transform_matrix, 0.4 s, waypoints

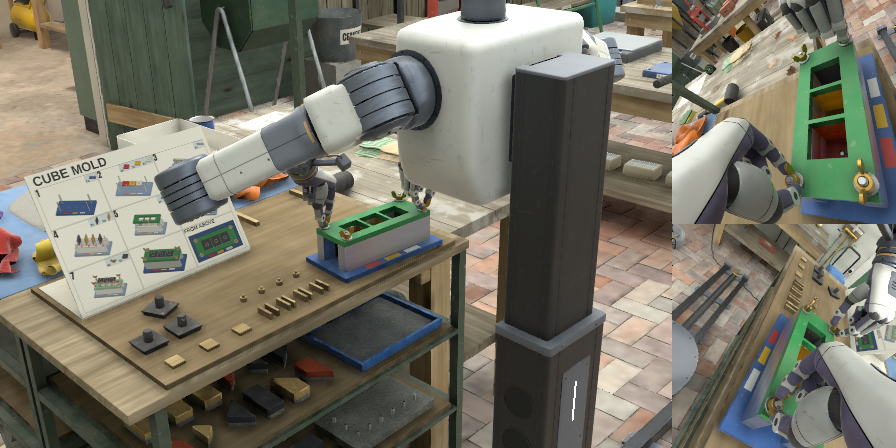R 363 -196 118, -1 -1 -100, 8 100 -1, 3, tips 13 34 123, 17 61 125, 6 44 73, -10 40 65, -21 39 59. L 454 17 117, 1 1 -100, -43 90 1, 4, tips 18 -34 124, 15 -62 125, 6 -44 73, -9 -40 65, -21 -39 58. Base. Camera -837 1092 861, 69 -59 -41, -67 -75 -4
right matrix: -0.997 0.082 -0.012 0.363 0.082 0.997 -0.007 -0.196 0.011 -0.008 -1.000 0.118; gripper: 0.003; thumb: 0.013 0.034 0.123; index: 0.017 0.061 0.125; middle: 0.006 0.044 0.073; ring: -0.010 0.040 0.065; little: -0.021 0.039 0.059
left matrix: -0.902 -0.433 0.007 0.454 -0.433 0.902 0.009 0.017 -0.010 0.005 -1.000 0.117; gripper: 0.004; thumb: 0.018 -0.034 0.124; index: 0.015 -0.062 0.125; middle: 0.006 -0.044 0.073; ring: -0.009 -0.040 0.065; little: -0.021 -0.039 0.058
base: 0.000 0.000 0.000

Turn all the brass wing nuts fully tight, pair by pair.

right matrix: -0.820 0.572 -0.006 0.363 0.572 0.820 -0.002 -0.197 0.004 -0.005 -1.000 0.118; gripper: 0.000; thumb: 0.016 0.049 0.119; index: 0.019 0.045 0.119; middle: 0.006 0.044 0.068; ring: -0.010 0.040 0.061; little: -0.021 0.040 0.055
left matrix: -0.997 0.078 0.006 0.452 0.078 0.997 0.002 0.016 -0.006 0.003 -1.000 0.118; gripper: 0.001; thumb: 0.018 -0.054 0.116; index: 0.020 -0.038 0.116; middle: 0.006 -0.044 0.068; ring: -0.010 -0.040 0.060; little: -0.021 -0.039 0.055
